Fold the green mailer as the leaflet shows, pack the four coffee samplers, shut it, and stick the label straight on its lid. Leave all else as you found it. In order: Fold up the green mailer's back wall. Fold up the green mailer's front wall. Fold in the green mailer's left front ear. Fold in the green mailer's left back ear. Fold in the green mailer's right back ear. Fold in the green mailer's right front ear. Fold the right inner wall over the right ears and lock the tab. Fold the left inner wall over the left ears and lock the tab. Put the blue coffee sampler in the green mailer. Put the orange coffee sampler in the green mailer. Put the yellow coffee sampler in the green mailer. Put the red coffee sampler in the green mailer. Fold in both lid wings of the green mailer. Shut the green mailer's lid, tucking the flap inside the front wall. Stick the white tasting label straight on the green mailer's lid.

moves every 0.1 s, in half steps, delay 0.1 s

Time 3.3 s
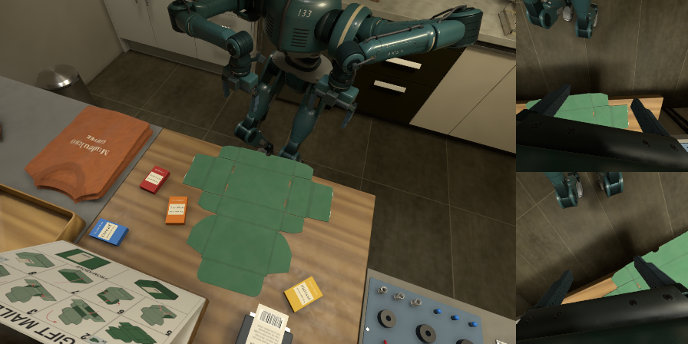C557 R493668428500600500581500441110e442623482 L564657405501600500581500442110e636589422

hold
R500494500 L500494500
R500482500e500482500 L500482500e500482500
R500466500e500464500 L500466500e500464500
R500454500e500456500 L500454500e500456500
R500450500e500454500 L500450500e500456502
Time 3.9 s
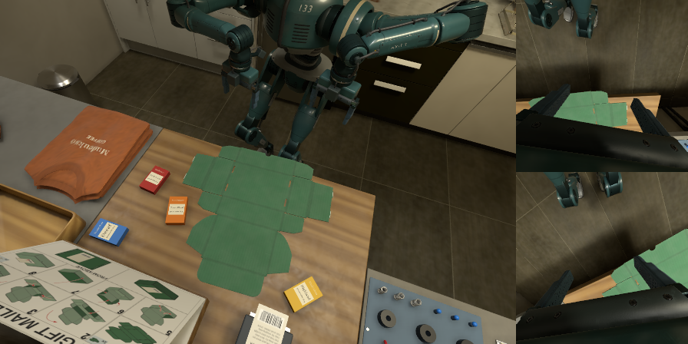C557 R493662428500600500581500441110e442619482 L564652405501600500581500442110e636585422

R500454500e500456500 L500454500e500458502
R500460500e500460500 L500460500e500460500
R500468500e500464500 L500468500e500462498
R500480500e500474500 L500480500e499470496
hold
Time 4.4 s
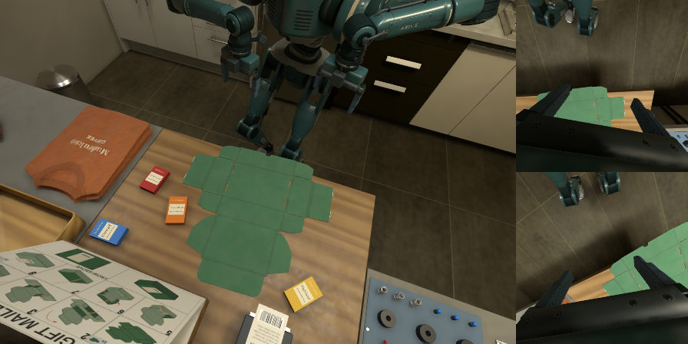C557 R493650428500600500581500441110e443607482 L564640405501600500581500442110e636574422

hold
hold
R500498500
hold
B503501504
B514503516
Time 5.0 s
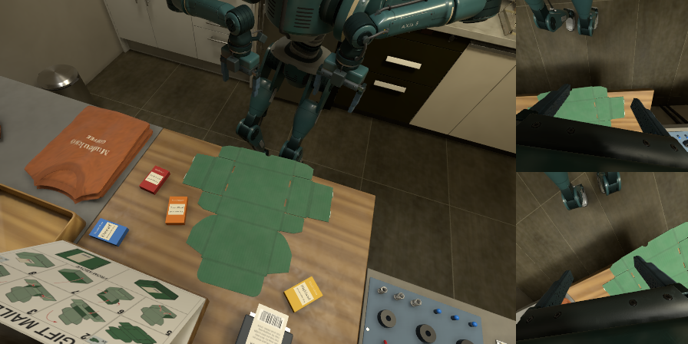C557 R493650428500600500581500441110e442606482 L564640405501600500581500442110e636572422

B528507533
B540512548
B549515558
B553516563
B553516564
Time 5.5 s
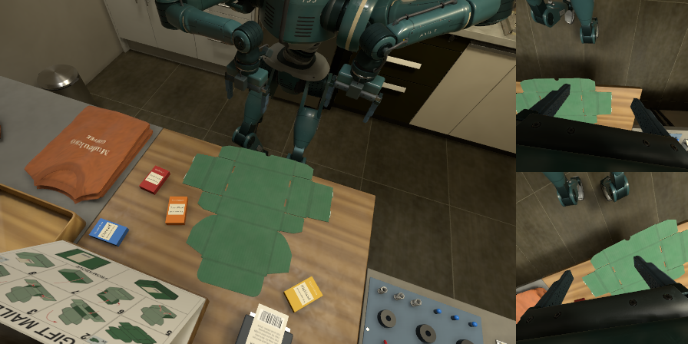C557 R500650404500600500588499453110e443606451 L574640391501600500589500454110e643572419

B549515560
B542512551
B531509537
B517505521
hold
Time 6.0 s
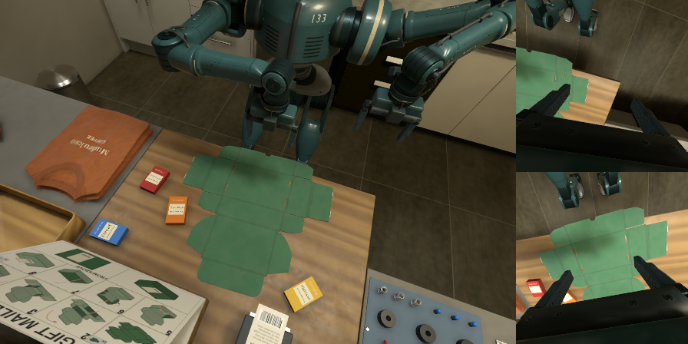C557 R517651371500600500596500473110e451606405 L593640373500600501596500473110e654572415

hold
hold
hold
hold
hold
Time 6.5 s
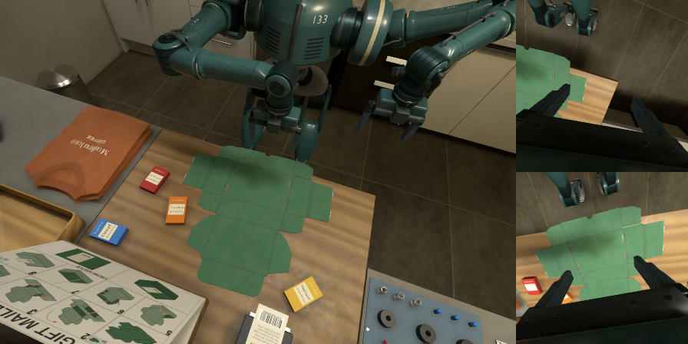C557 R519650370500600500597500474110e452606403 L594640373500600501597500474110e655572415

hold
E493501
E472504
E444508
E425511
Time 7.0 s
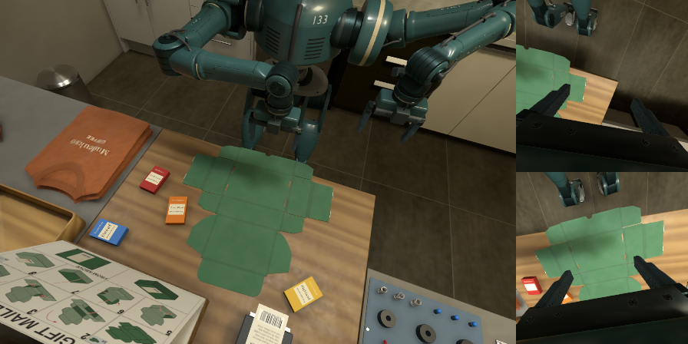C557 R519650370500600500597500474110e452606403 L594640373500600501597500474110e655572415

E426511
E449508
hold
hold
hold
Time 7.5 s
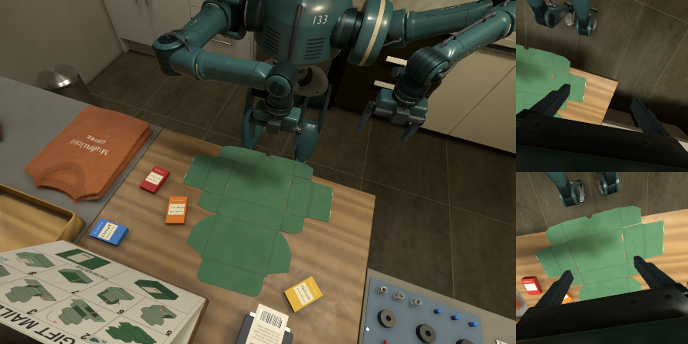C557 R519650370500600500597500474110e452606403 L594640373500600501597500474110e655572415

hold
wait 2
R509506512509524496460 L506476467493482520460
R519512524518552491460 L515448430488462542460
R527514532526572489460 L529430406487450561460
R530514538534586489460 L540424392489444575460
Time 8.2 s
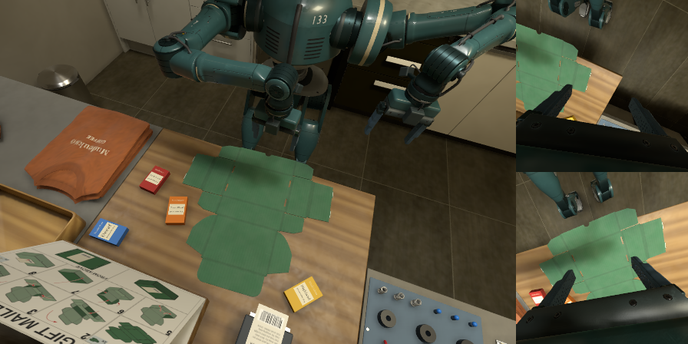C557 R521652372505600506590499456097e452608403 L595634365485599495598514488099e660579418

R533512539540590494460 L550434390495444584460
R537508538545588497460 L557454392502446586460
R541502537549588500460 L559486392512448588460
R540498535550584503467 L558514396520452584460
R534496526542564503500 L550530421518462560460e499510498
